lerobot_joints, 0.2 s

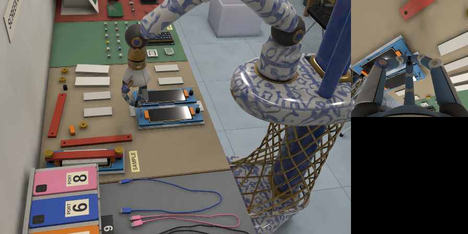R joints -18 46 -19 90 19 47 51, 579 49 89, 1 1 -100, 51 -86 0, 10, tips 0 -13 146, 11 6 146, -12 7 146. Torso joints 580. Base. Camera 687 1029 892, -19 -73 -66, -98 19 7
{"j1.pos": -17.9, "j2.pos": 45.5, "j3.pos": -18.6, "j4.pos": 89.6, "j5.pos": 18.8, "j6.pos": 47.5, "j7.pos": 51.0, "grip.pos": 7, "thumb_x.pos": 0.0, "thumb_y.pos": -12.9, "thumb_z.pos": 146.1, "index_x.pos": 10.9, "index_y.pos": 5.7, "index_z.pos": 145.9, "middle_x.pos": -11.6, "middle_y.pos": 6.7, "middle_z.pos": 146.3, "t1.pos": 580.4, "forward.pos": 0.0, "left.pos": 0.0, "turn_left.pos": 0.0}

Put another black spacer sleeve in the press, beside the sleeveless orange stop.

{"j1.pos": -18.7, "j2.pos": 44.3, "j3.pos": -19.1, "j4.pos": 92.7, "j5.pos": 18.6, "j6.pos": 46.2, "j7.pos": 51.7, "grip.pos": 0, "thumb_x.pos": 0.0, "thumb_y.pos": -3.3, "thumb_z.pos": 141.7, "index_x.pos": -2.2, "index_y.pos": 0.7, "index_z.pos": 138.9, "middle_x.pos": 2.0, "middle_y.pos": -1.1, "middle_z.pos": 138.7, "t1.pos": 580.4, "forward.pos": -0.2, "left.pos": 0.0, "turn_left.pos": 0.0}
